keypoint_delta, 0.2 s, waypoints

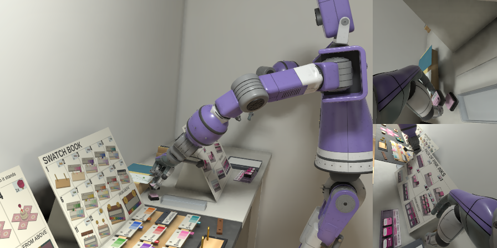R 285 381 2050, 0 100 0, -89 0 -46, 42, tips 16 19 124, 24 75 125, 6 76 125, -10 40 66. L -69 570 1617, -46 88 -11, 24 0 -97, 16, tips 15 -26 124, 15 -68 125, 6 -45 63, -10 -43 56. Base. Camera 625, 2 21 98, 100 -8 0

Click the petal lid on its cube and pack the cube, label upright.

R500500500496500498504501502t500500500i500501500m500500500r500500499 L499514500497500513503500484t502480494i503520494m500500500r500500500 B500500500
